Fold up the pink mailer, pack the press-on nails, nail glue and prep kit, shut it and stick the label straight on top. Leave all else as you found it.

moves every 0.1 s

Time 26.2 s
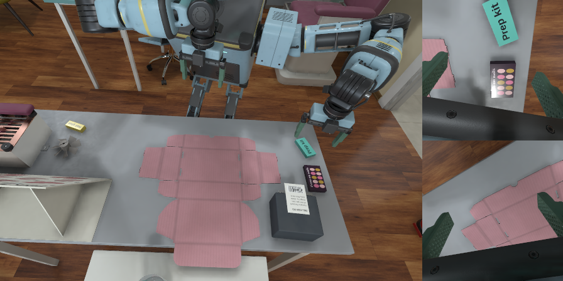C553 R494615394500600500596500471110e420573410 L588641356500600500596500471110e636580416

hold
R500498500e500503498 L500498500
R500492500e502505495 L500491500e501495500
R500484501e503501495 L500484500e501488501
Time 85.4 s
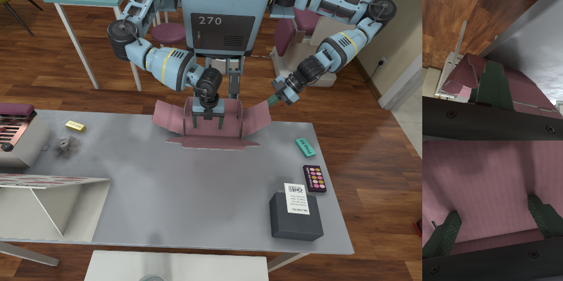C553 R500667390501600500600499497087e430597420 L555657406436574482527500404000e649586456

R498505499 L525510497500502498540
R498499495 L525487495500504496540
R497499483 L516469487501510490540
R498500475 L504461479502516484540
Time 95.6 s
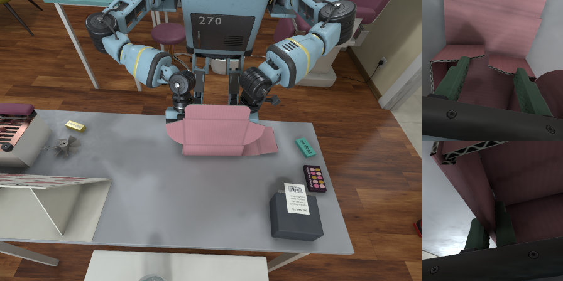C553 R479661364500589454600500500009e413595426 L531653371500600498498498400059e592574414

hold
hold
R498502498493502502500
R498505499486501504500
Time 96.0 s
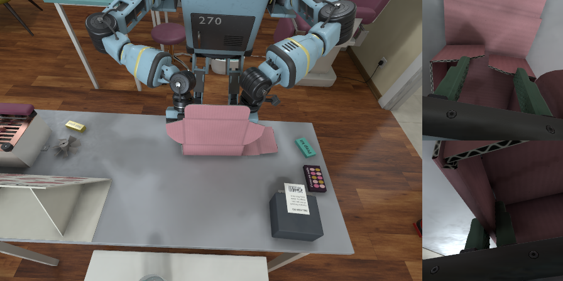C553 R479661364500587450600501501009e413595426 L531653371500600498497498400059e592574414

R499506499482502505500
R499508498482503507500
R499513498487503507500
R500520497e510510497
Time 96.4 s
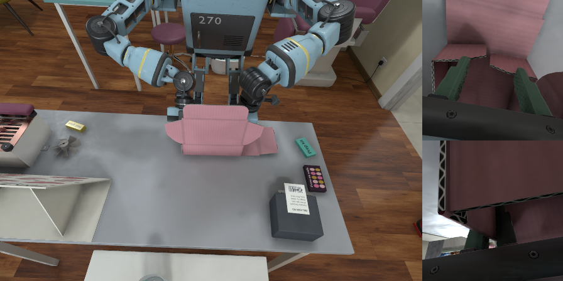C553 R479661363498575434600503500010e411599428 L531653371500600498497498400058e591574414

R499525497
R499529497500503504508
R499528497
R499526498
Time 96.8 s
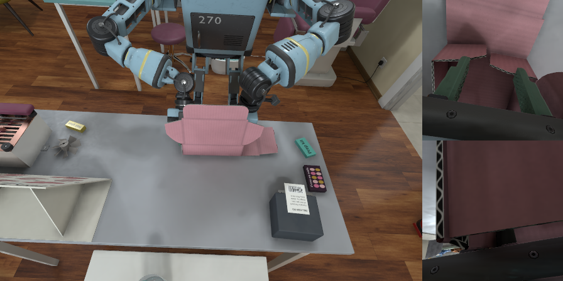C553 R479662363499573432600502500009e411599428 L531653371500600498497498400058e591575414

R499526498
R499527497503502505510
R499524497501502504504
R500520495498503503500
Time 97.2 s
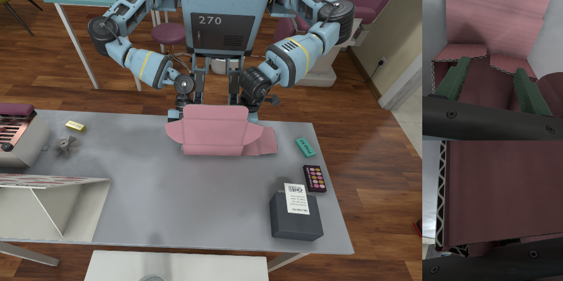C553 R478664364497576435600504501015e412599427 L531653371500600498497498400058e591575414

hold
hold
hold
R500518495 L502507501502500499475
R501511497 L503494502
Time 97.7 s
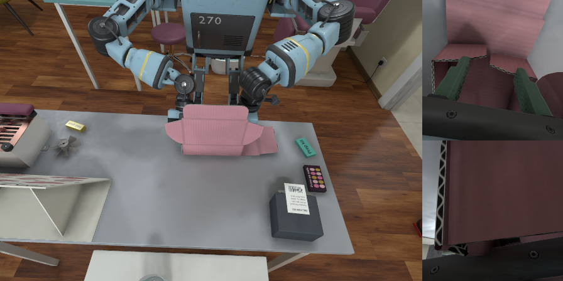C553 R478664364497577436600504500015e413599427 L531653372501600498497498400051e591574414

R501504498496502503485 L507480502502497501460e510486503
R501503498496502502500 L516471499504489505463e521483506
R500504499 L526476500506480507500
L530485500507476508500
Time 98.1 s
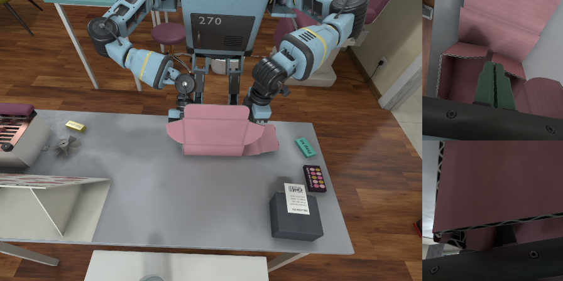C553 R479664363498576435600503500010e412599427 L538643373494600503514504401000e600569417

L530492498507475509500
L530496497508475509500
R498505499 L530497498508475509500e532504514
L530497499507475509500e532503516
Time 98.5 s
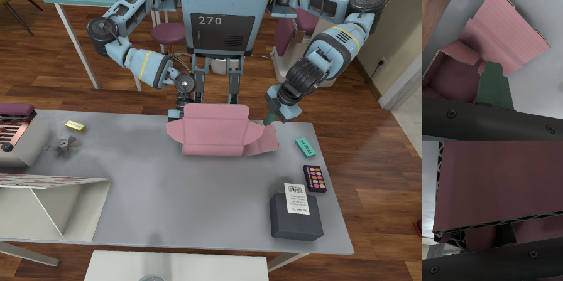C553 R479663363498576435600502500009e412599427 L551640372478597508548518414000e615571423

L529497499507475509500e531505517
L526500498507475509500e527507516
L525506498508474509500e525509516
L520509498507475509500e522509516
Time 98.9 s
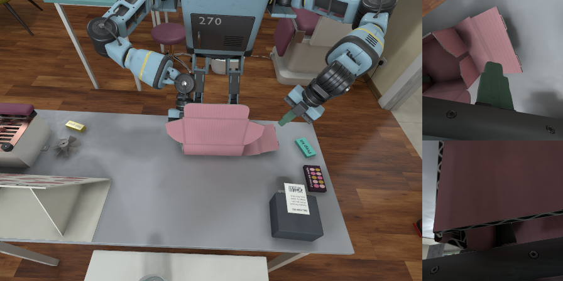C553 R479663363498576435600502500009e412600427 L563640372461592506573535442000e628573431

L517514499507476509500
L513519499507475509500
L510527499507476509500
L505535499505480510500
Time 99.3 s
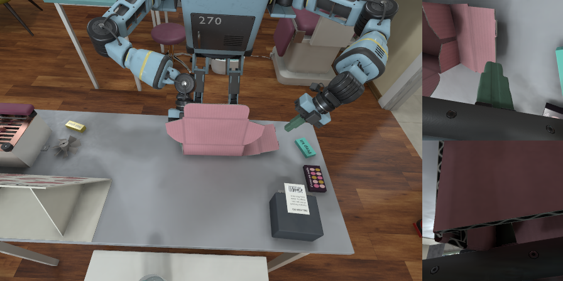C553 R479663363498576435600502500009e412599427 L569648372448585498583550476000e635580437

L500541500503484511500e506525507
L497541500501491510500e501525503
L495532499499498507500
L496519499499500504500
